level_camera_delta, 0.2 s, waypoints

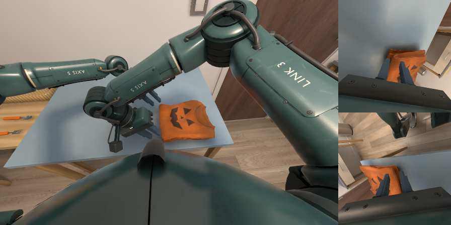R -56 393 213, 52 85 6, -85 52 -9, 27. L -62 394 375, 52 85 5, 84 -53 10, 27. Base. Head -6 52. Camera 485, 0 78 62, 100 0 0

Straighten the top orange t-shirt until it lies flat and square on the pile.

R509496496499500507500 L506496508500500508500 B500500500
